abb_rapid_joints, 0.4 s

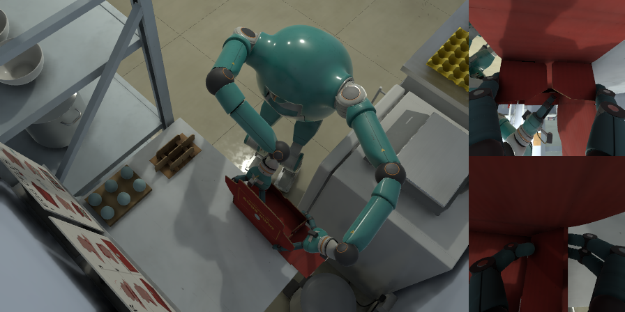R joints 148 22 -105 86 -101 77 13, 591 82 39, 64 -17 -75, -15 -98 10, 40, tips 0 -26 128, 12 32 130, -12 30 132. L joints 114 77 -87 60 -28 87 -9, 594 283 42, -11 -73 -67, 98 -20 5, 126, tips 0 81 142, 12 -73 146, -12 -77 144. Torso joints 329. Base. Camera 1053 287 1376, -40 -21 -89, -53 84 4
T_ROB_R: MoveAbsJ [148.3,22.0,-105.4,85.6,-100.9,77.3,13.4], vmax, fine, tool0;
T_ROB_R: g_MoveTo 40.4;
T_ROB_R: Set_thumb [0.0,-26.0,128.3];
T_ROB_R: Set_index [11.5,32.5,130.3];
T_ROB_R: Set_middle [-11.5,30.5,132.0];
T_ROB_L: MoveAbsJ [114.1,77.1,-87.4,59.6,-28.4,87.5,-9.3], vmax, fine, tool0;
T_ROB_L: g_MoveTo 126.1;
T_ROB_L: Set_thumb [0.0,81.5,141.8];
T_ROB_L: Set_index [11.5,-73.4,146.4];
T_ROB_L: Set_middle [-11.5,-77.0,144.3];
Set_torso [328.5];
Set_base [0.0,0.0,0.0];

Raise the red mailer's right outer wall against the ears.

T_ROB_R: MoveAbsJ [146.9,22.6,-105.6,85.1,-99.8,76.1,5.7], vmax, fine, tool0;
T_ROB_R: g_MoveTo 3.2;
T_ROB_R: Set_thumb [0.0,-7.9,123.3];
T_ROB_R: Set_index [11.5,11.9,123.6];
T_ROB_R: Set_middle [-11.5,14.0,125.9];
T_ROB_L: MoveAbsJ [113.8,76.8,-87.4,59.3,-28.5,87.6,-10.4], vmax, fine, tool0;
T_ROB_L: g_MoveTo 124.5;
T_ROB_L: Set_thumb [0.0,52.4,150.8];
T_ROB_L: Set_index [11.5,-52.3,152.3];
T_ROB_L: Set_middle [-11.5,-60.3,150.4];
Set_base [0.1,-0.1,0.0];
